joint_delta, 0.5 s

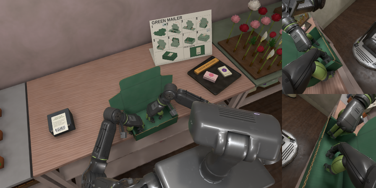R joints 43 17 -47 97 58 -88 -27, 432 -16 841, -2 -16 -99, 13 98 -16, 23, tips 15 28 124, 24 66 126, 6 66 125, -10 40 66, -22 39 59. L joints 32 30 -31 107 69 -94 -43, 400 121 850, -2 9 -100, -1 100 9, 28, tips 15 -24 125, 23 -68 125, 6 -67 124, -10 -43 62, -21 -39 55. Torso joints 408. Base. Camera -68 207 1806, 58 -17 -80, -35 -93 -6

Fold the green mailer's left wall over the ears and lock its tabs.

R494500489488488502496509t500500500i503517502m500501501r500500500l500500500 L486501525498511502488478t504461484i499515496m499515495r499499497l500499497 T499 B500500500
